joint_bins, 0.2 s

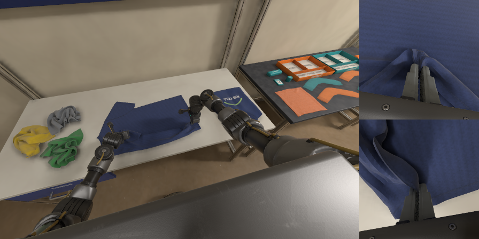R joints 44 12 -29 44 -66 -60 -12, 601 -231 845, 7 0 -100, 100 2 7, 3. L joints 16 14 -26 77 -1 -50 31, 625 240 845, 64 1 -77, 2 -100 0, 6. Torso joints 915. Base. Head -14 54. Camera 121 -18 1601, 57 -14 -81, -25 -97 0

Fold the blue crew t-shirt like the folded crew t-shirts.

128 128 128 128 128 128 128 2 125 122 137 128 131 128 115 16 128 128 128 128 128 128
